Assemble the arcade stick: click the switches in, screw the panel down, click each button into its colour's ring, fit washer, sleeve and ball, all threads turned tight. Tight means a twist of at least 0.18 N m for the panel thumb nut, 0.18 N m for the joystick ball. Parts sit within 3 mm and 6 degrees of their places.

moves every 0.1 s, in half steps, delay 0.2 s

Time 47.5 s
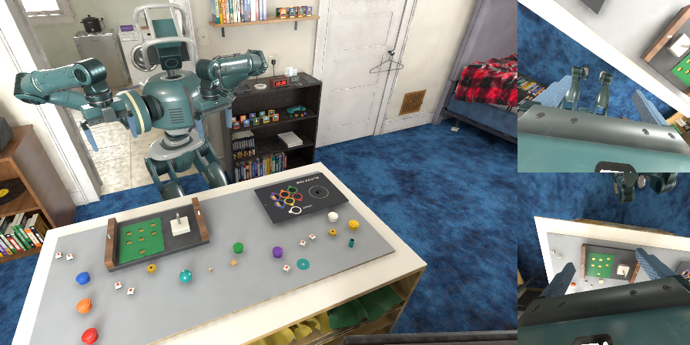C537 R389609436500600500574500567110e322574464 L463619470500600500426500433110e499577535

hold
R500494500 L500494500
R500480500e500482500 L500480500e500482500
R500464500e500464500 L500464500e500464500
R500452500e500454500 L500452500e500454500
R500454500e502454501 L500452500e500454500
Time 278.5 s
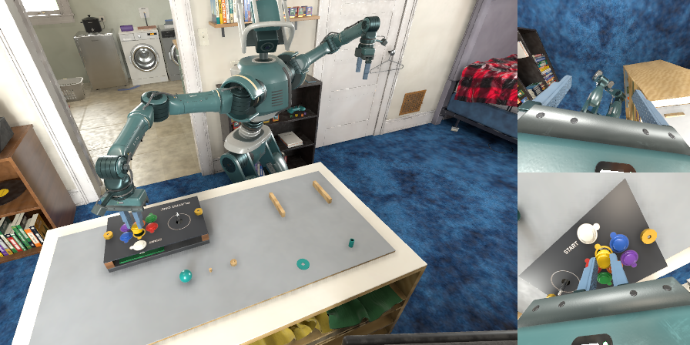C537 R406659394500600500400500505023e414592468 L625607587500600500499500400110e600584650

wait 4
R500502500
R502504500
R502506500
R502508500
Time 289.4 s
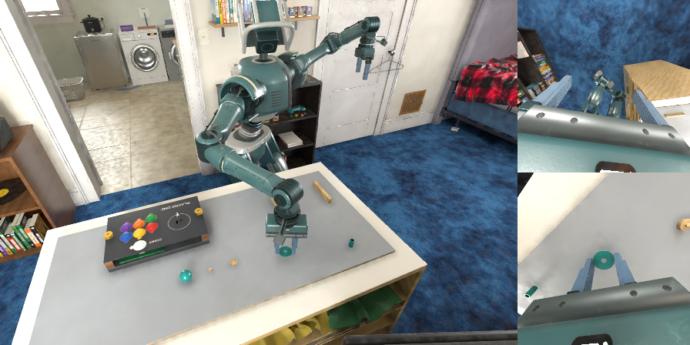C537 R516669378500600499400500506036e465610429 L625607587500600500499500400110e600584650

R370468544
R370468546
R370468546e412462574
R370468544e418470581
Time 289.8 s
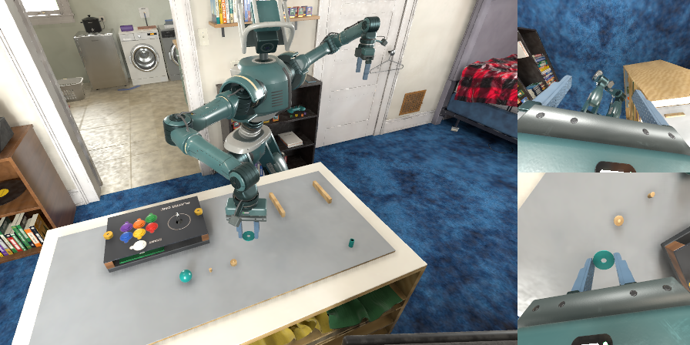C537 R493663386500600499400500506036e439601440 L625607587500600500499500400110e600584650

R372470544e428472585
R372470544e438472586
R379472541e448478584
R385476538e460482576
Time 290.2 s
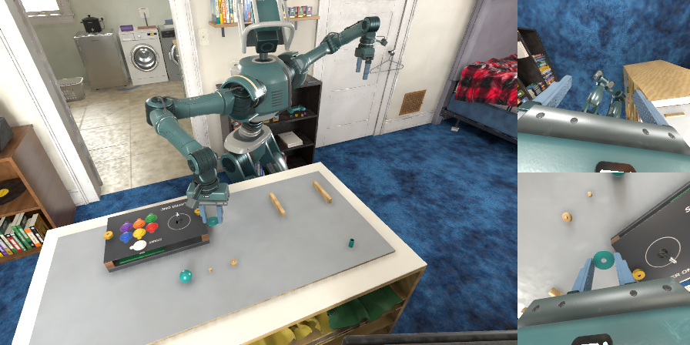C537 R465656396500600499400500505036e421593457 L625607587500600500499500400110e600584650

R403486533e470490564
R424496525e479496547
R455510514e490500525
R479518506e494504513
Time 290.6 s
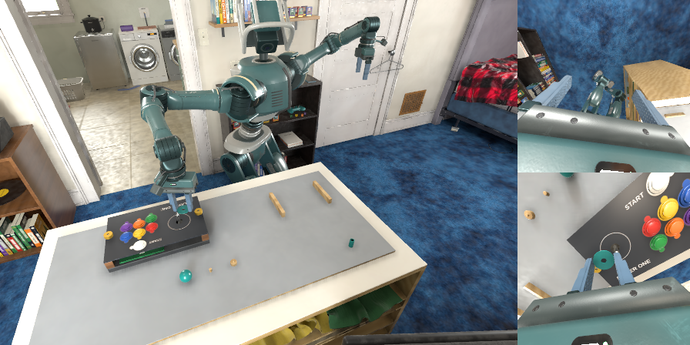C537 R440652405500600500400500505036e412589474 L625607587500600500499500400110e600584650

R493516503
R498506500
hold
hold
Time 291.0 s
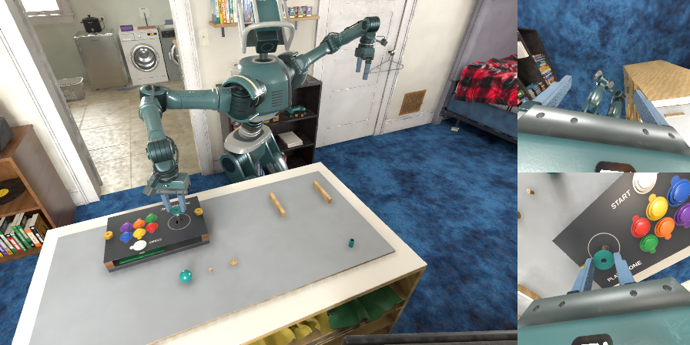C537 R435654406500600500400500505036e411590477 L625607587500600500499500400110e600584650

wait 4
R498502498
R499506496
R500510498
R500510500
R500510500
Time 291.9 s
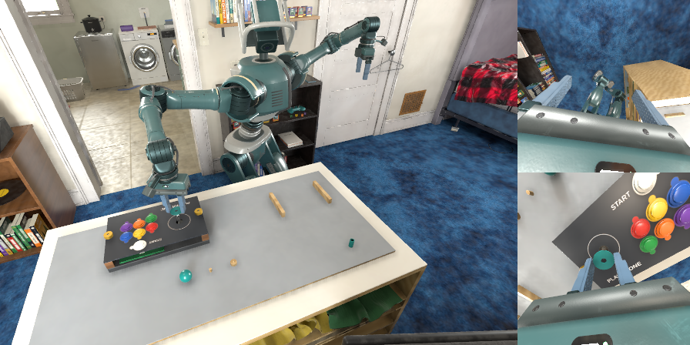C537 R435655406500600500400500505036e411590477 L625607587500600500499500400110e600584650

R500510500
R500512500
R500512500
R500510500
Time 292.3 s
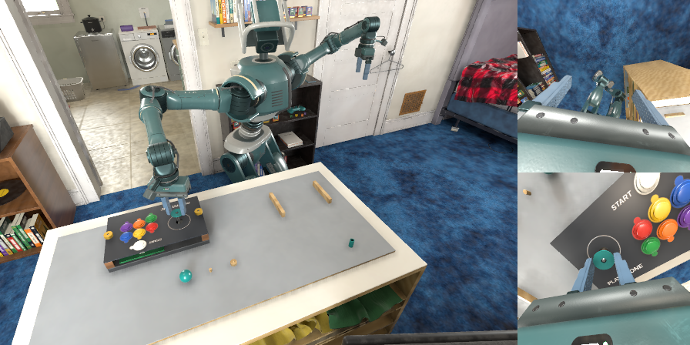C537 R435657406500600500400500505036e411591476 L625607587500600500499500400110e600584650

R500510500
R500512500
R500512500
R500510500
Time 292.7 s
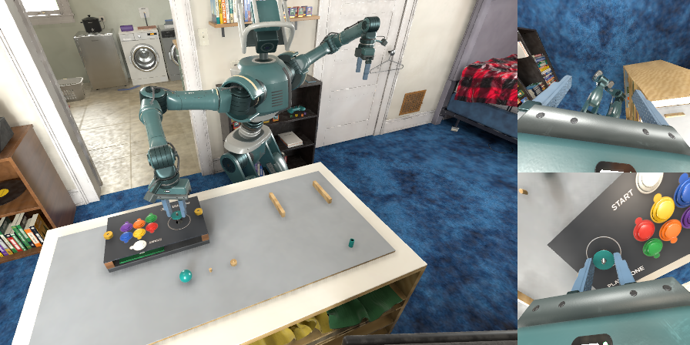C537 R435659406500600500400500505036e411591476 L625607587500600500499500400110e600584650

R500510500
R500512500
R500512500
R500510500
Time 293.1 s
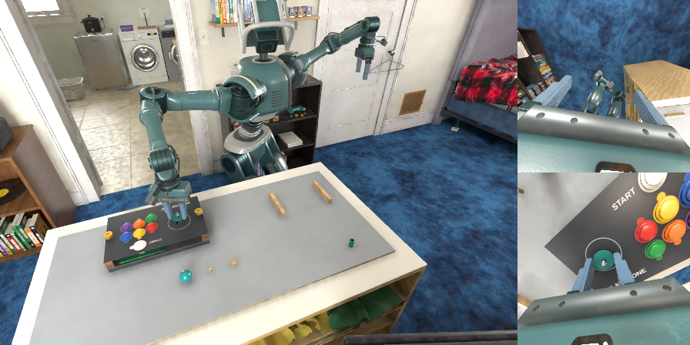C537 R435662406500600500400500505036e411591476 L625607587500600500499500400110e600584650

R500510500
R500510500
R500512500
R500512500
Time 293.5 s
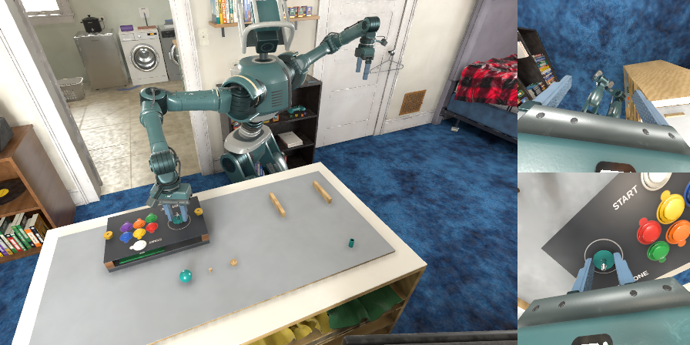C537 R435664406500600500400500505036e411592475 L625607587500600500499500400110e600584650

R500510500
R500510500
R500510500
R500500500
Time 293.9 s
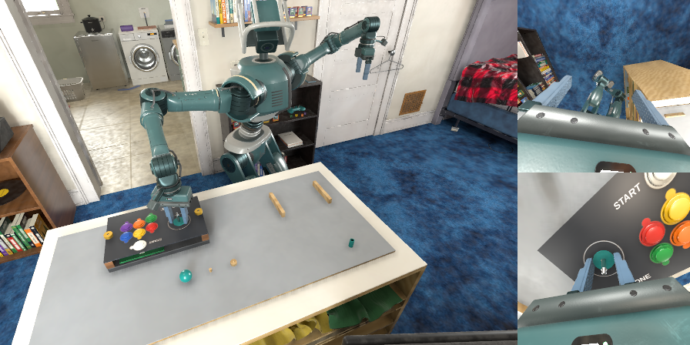C537 R435666406500600500400500505036e411592475 L625607587500600500499500400110e600584650

hold
hold
hold
hold
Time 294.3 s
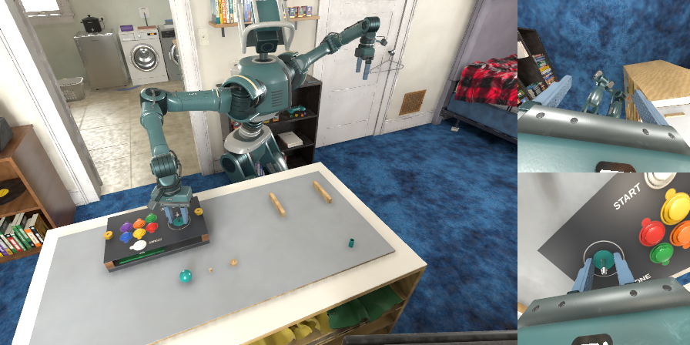C537 R435666406500600500400500505036e411592475 L625607587500600500499500400110e600584650

hold
R500500500500500500510
hold
hold
hold
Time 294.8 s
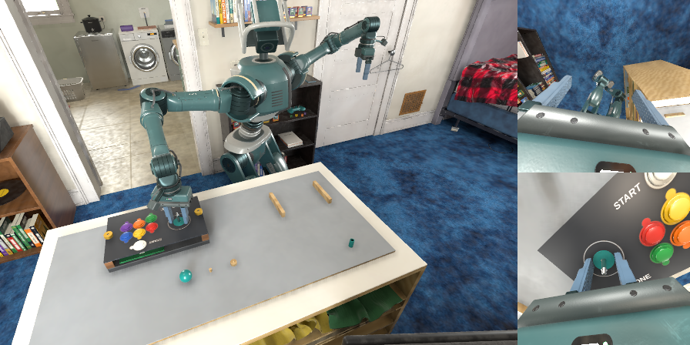C537 R435666406500600500400500505043e411592475 L625607587500600500499500400110e600584650

R500498500
R500484500
R502462500
R508436499
R527424497500500500480
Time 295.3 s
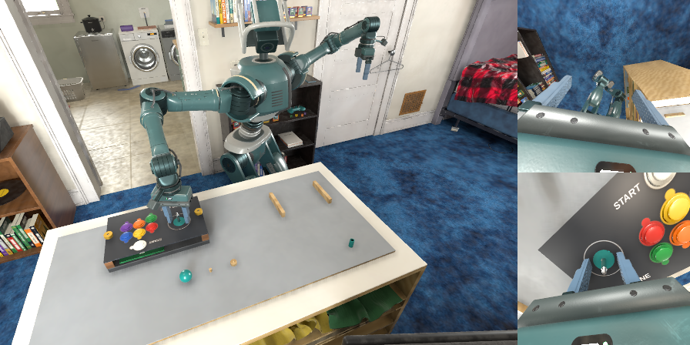C537 R435666406500600500400500505046e411592475 L625607587500600500499500400110e600584650

R571450490e513494474
R614484486e524508445
R637508484e535514427
R637514484e545514421
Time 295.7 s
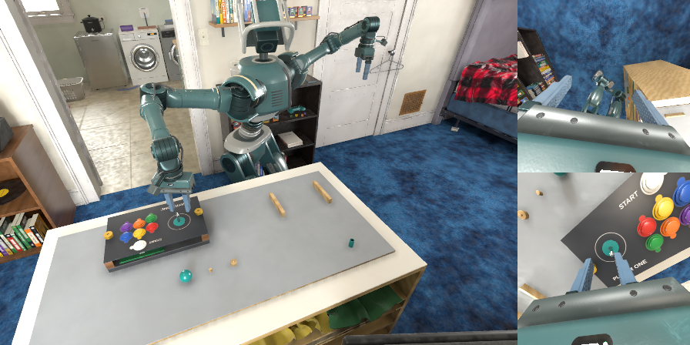C537 R442652405500600500400500506034e412588474 L625607587500600499499499400110e600584650

R637518484e551520420
R637518484e559524419
R637518484500500498500e569530419
R635516484e577538422
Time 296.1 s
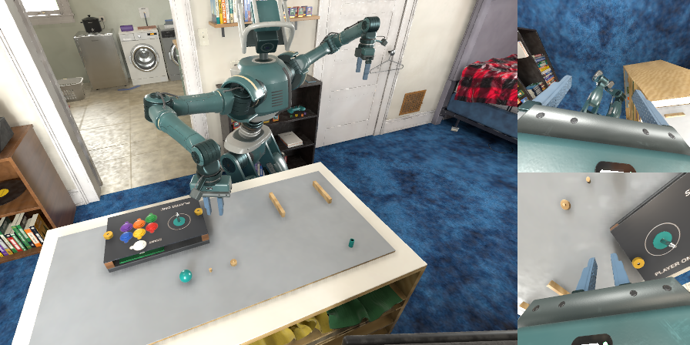C537 R470654401499600500400499505026e421592458 L625607587500600500499500400110e600584650

R635516484
R635516484
R635518484
R635516484e611542449
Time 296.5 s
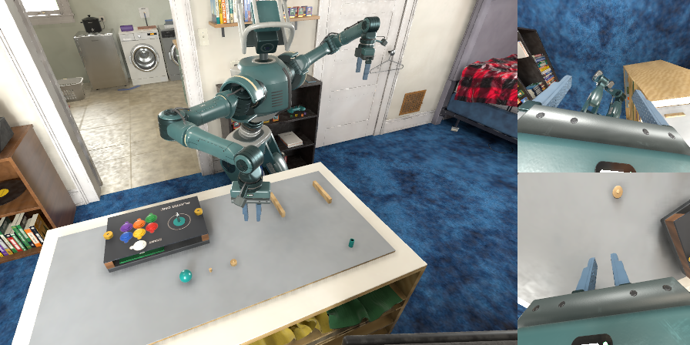C537 R499658398500600500400500505026e437599441 L625607587500600500499500400110e600584650

R635516484e619534458
R637516484
R637518484
R635516484
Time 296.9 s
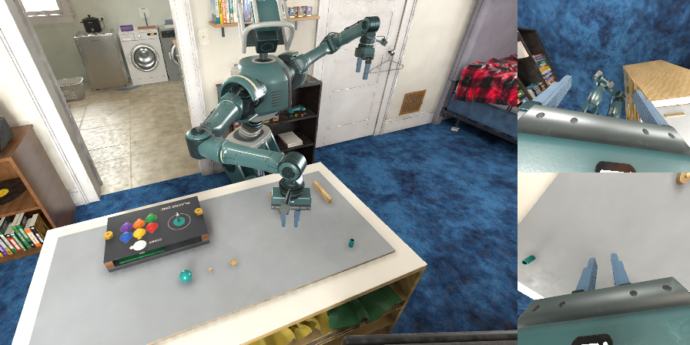C537 R527661395500600500400500506026e461608430 L625607587500600500499500400110e600584650

R629516483
R617516484
R598514487
R575514487
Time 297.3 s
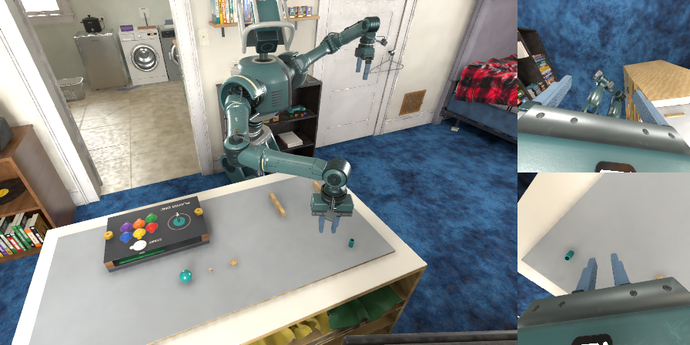C537 R552664392500600500400500506026e490613428 L625607587500600500499500400110e600584650

R542518491
R517520495
R503516496
hold
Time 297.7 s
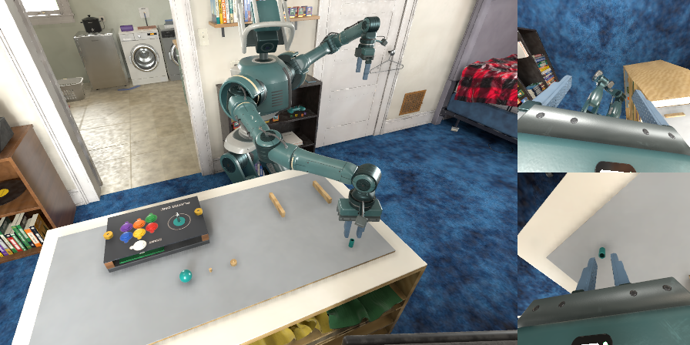C537 R571667390500600500400500506026e511613433 L625607587500600500499500400110e600584650

hold
hold
hold
hold
hold
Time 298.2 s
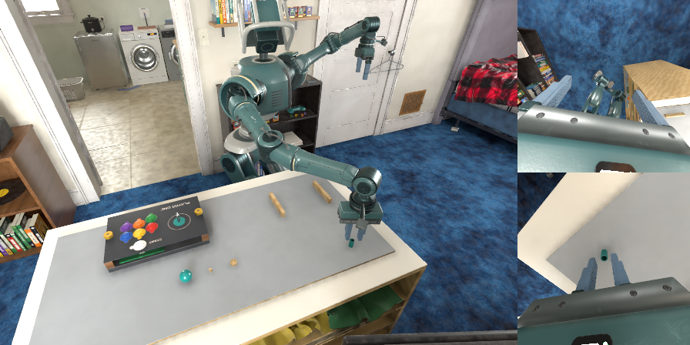C537 R572669389500600500400500505026e511614434 L625607587500600500499500400110e600584650

R500506500
R500514500
R500524500
R498526500
R498522502
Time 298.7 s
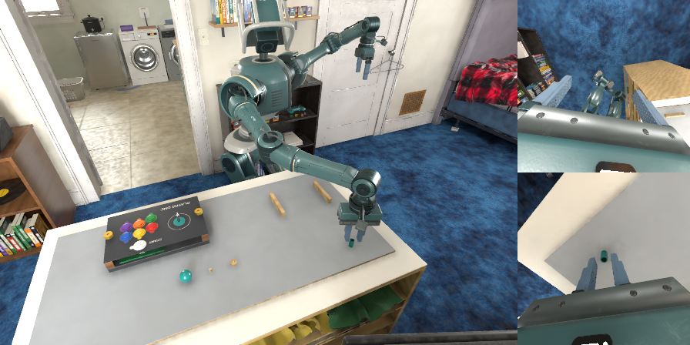C537 R572671389500600500400500505026e511615434 L625607587500600500499500400110e600584650

R498514502
R500506500
hold
hold
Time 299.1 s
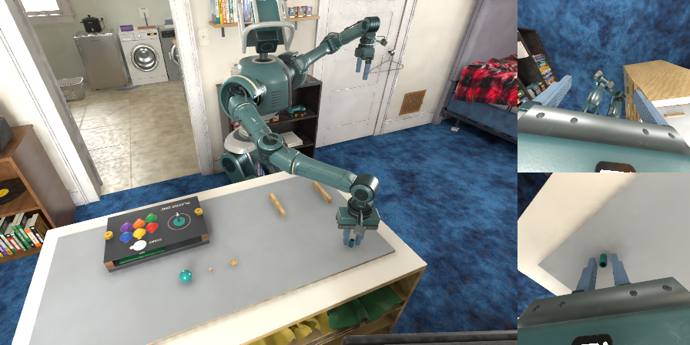C537 R572675389500600500400500505026e511616434 L625607587500600500499500400110e600584650

hold
R500500500500500500474
hold
hold
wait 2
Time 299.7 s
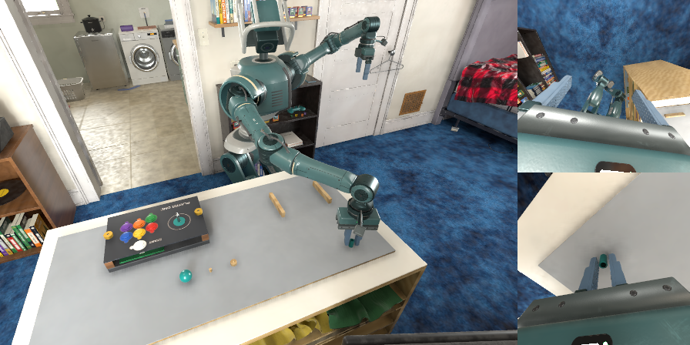C537 R572675389500600500400500505015e511617434 L625607587500600500499500400110e600584650

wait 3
R500486500
R496470501
R471458503
R440458507
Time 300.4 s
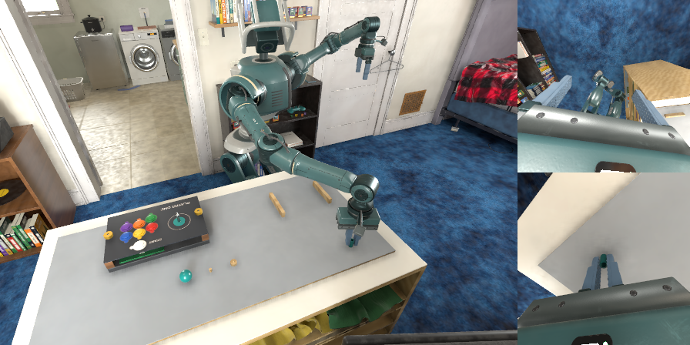C537 R572675389500600500400500505012e511616434 L625607587500600500499500400110e600584650

R403468511
R379476515
R369480517
R369480519
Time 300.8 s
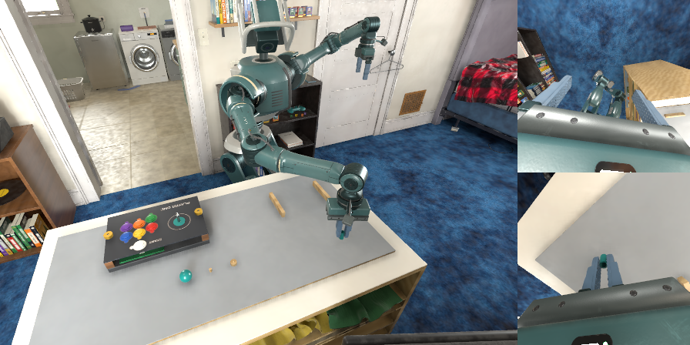C537 R561667391500600499400500505012e495614429 L625607587500600500499500400110e600584650

R369482519
R367482517
R367480517
R369480517
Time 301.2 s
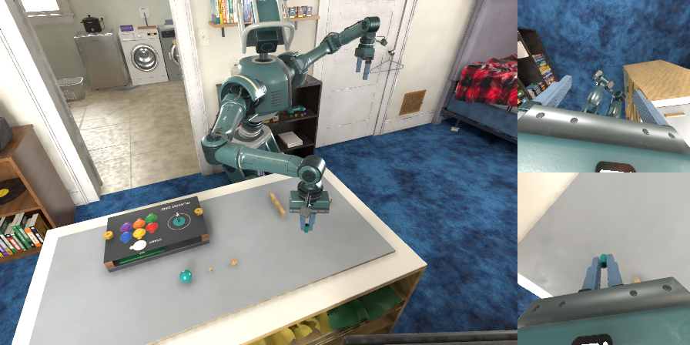C537 R537663394500600499400500505012e466610429 L625607587500600500499500400110e600584650

R369480515
R369480515
R369480515e410456569
R369480515e420464573
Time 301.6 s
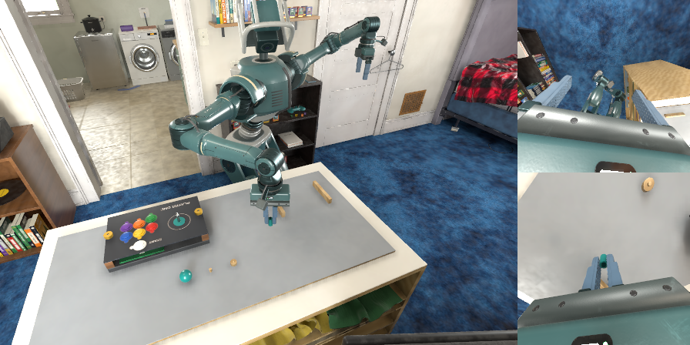C537 R509659397500600499400500505012e442601438 L625607587500600500499500400110e600584650

R369482515e427470576
R369482515
R371480516
R371480516
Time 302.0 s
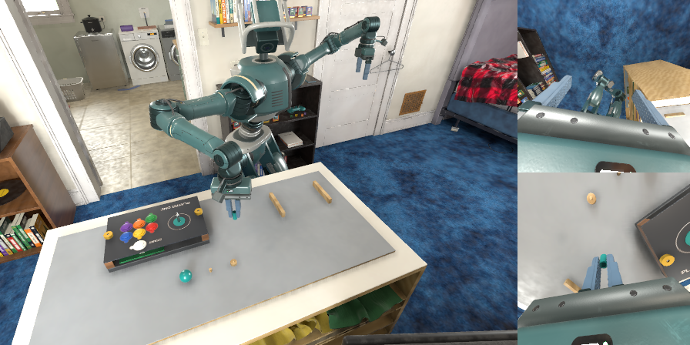C537 R478654401500600500400500505012e424593454 L625607587500600500499500400110e600584650

R377482515e463486569
R388484512500500502500e471496558
R409488510e480498545
R428492507e486498532
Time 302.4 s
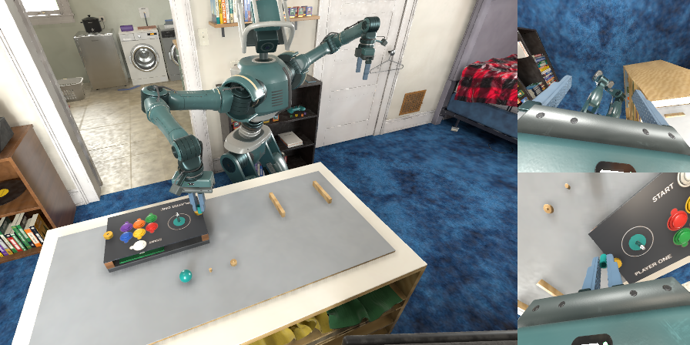C537 R451651404501600500400501505012e414588470 L625607587500600500499500400110e600584650

R455506504
R479516502
R494514501
hold
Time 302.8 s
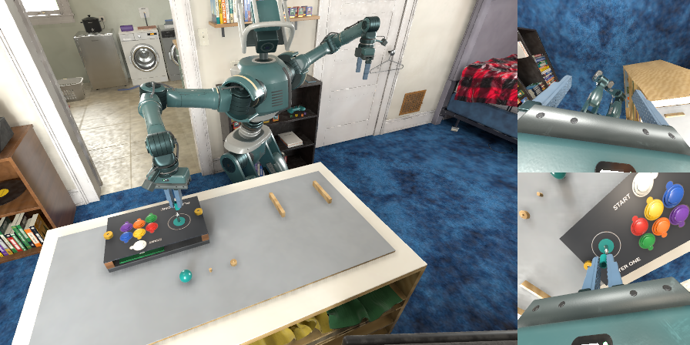C537 R436649406500600500400500505012e411588477 L625607587500600499499499400110e600584650

hold
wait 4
R500504500
R500508498
R500510498
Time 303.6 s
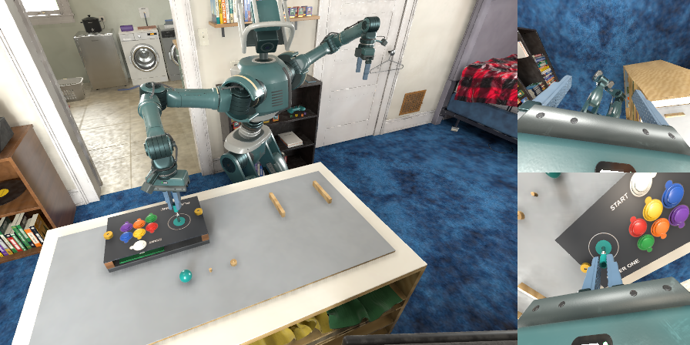C537 R435651406500600500400500505012e411588477 L625607587500600500499500400110e600584650

R500510500
R500510500
R500510500
R500512500
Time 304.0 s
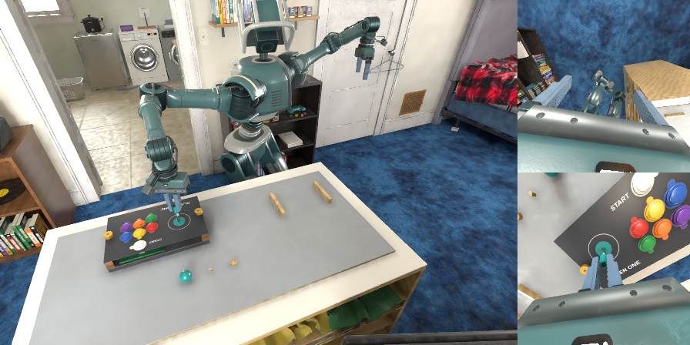C537 R435653406500600500400500505012e411588477 L625607587500600500499500400110e600584650

R500512500
R500512500
R500510500
R500510500
